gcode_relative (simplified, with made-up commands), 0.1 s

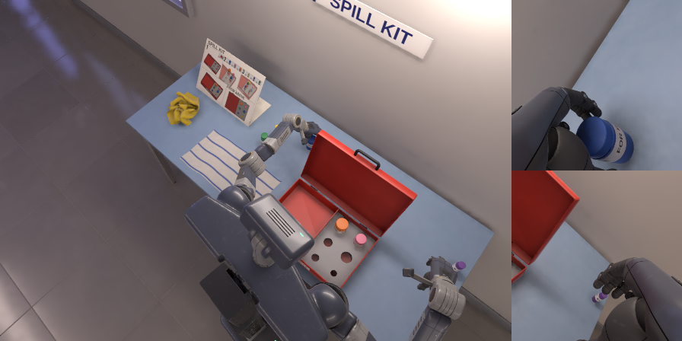R 405 -357 1231, 0 0 -100, 97 26 0, 70, tips 15 4 124, 21 89 126, 4 89 125, -12 90 122, -28 92 108. L 675 382 876, 0 0 -100, -92 39 0, 68, tips 15 -5 124, 24 -88 125, 6 -88 125, -10 -40 66, -22 -39 60. Base. Camera -109 -189 2393, 27 37 -89, 76 -65 -4

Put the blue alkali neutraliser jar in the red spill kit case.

T2 G91 G1 X0.0 Y0.0 Z0.0 A0.0 B0.0 C0.0 S66.5
T2 M100 (thumb) -0.1 -2.7 0.0
T2 M100 (index) 0.0 2.8 0.0
T2 M100 (middle) -0.1 2.3 0.0
